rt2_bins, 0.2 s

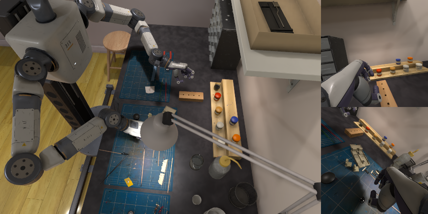R 462 -220 67, 0 0 -100, 96 27 0, 8, tips 18 30 106, 18 63 108, 6 43 74, -10 40 66, -21 39 59. L 639 128 106, 55 -45 -70, -83 -29 -47, 16, tips 16 -24 106, 17 -68 107, 6 -44 74, -10 -41 65, -22 -39 59. Base. Camera 657 -608 958, -12 53 -84, 97 23 0

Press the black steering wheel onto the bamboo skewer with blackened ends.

0 135 114 126 128 128 128 234 128 128 128 129 127 128 128 129 128 128 128 129 128 127 129 111 114 130 151 125 97 221 129 123 127 129 132 126 129 128 127 128 127 126 128 128 128 128 128 128
